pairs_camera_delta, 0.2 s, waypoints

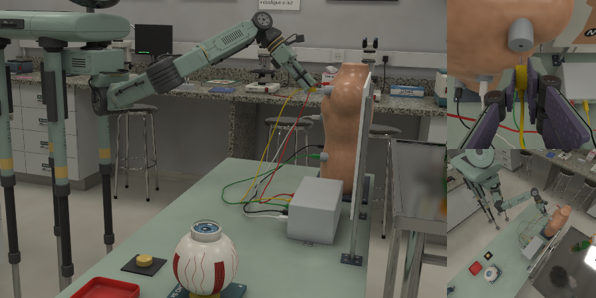R 274 -212 1549, 64 77 -3, -32 23 -92, 12. Base. Camera 1294, 3 -97 -25

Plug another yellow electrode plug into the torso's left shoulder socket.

grip=-12 | base forward=+0 left=+0 turn_left=+0.0
